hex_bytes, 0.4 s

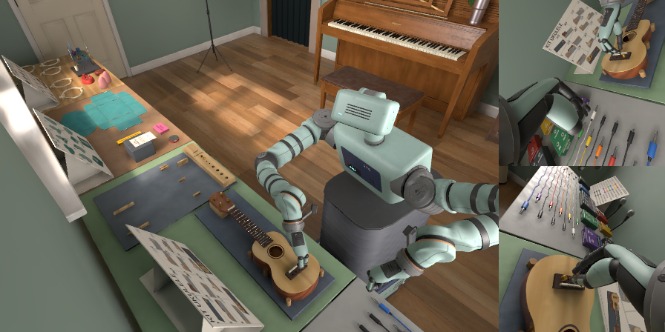R 100 884 546, 0 100 1, 13 1 -99, 2, tips 13 32 105, 20 46 106, 5 48 106. L 274 801 411, 0 100 0, 98 0 19, 0, tips 18 -37 68, 15 -41 105, 5 -37 62. Base. Camera 1003, -4 66 75, 100 7 0

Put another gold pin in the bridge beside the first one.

80981880A800800800FFF7F27E380980A810801804814804800800800800800800FFF800800800800800800800800800800800800
